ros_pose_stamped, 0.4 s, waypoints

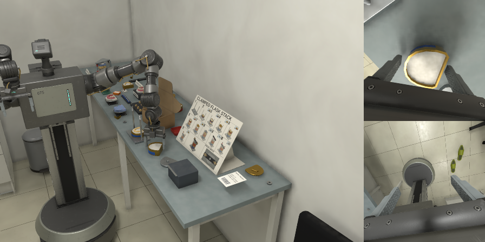R 342 -181 350, 0 0 -100, 0 -100 0, 110. L 450 460 33, 0 0 -100, 64 77 0, 95. Base. Camera 1972 -122 1039, -79 39 -46, 45 89 -1
right_pose: {position: {x: 0.3417, y: -0.1814, z: 0.3500}, orientation: {x: -1.000, y: 0.000, z: -0.001, w: 0.001}}
right_gripper: {position: 0.1100}
left_pose: {position: {x: 0.4496, y: 0.4605, z: 0.0334}, orientation: {x: -0.341, y: -0.940, z: 0.001, w: 0.000}}
left_gripper: {position: 0.0946}
base: {forward: 0.0000, left: 0.0000, turn_left: 0.000}

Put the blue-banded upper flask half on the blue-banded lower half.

right_pose: {position: {x: 0.3418, y: -0.1813, z: 0.3499}, orientation: {x: -1.000, y: 0.000, z: -0.001, w: 0.001}}
left_pose: {position: {x: 0.4497, y: 0.4605, z: 0.0332}, orientation: {x: -0.341, y: -0.940, z: -0.001, w: 0.000}}
left_gripper: {position: 0.0616}
base: {forward: 0.0001, left: 0.0000, turn_left: 0.000}
